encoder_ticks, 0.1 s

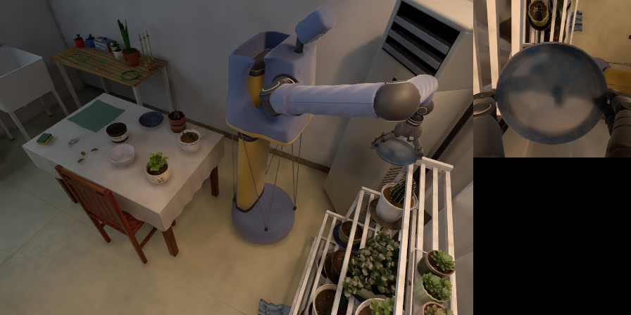R joints 123 23 -111 117 -69 22 -7, 647 -20 1215, 1 1 -100, -99 -16 -1, 152, tips 0 -104 169, 15 104 170, -15 103 170. Torso joints 812. Base. Camera 506 -1247 2140, -37 59 -72, 84 55 2
3442,2310,779,3378,1262,2301,1970,152,0,-104,169,15,104,170,-15,103,170,812,0,0,2048

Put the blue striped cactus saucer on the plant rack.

3441,2309,778,3371,1262,2302,1963,152,0,-89,176,15,90,176,-15,92,175,812,0,0,2048
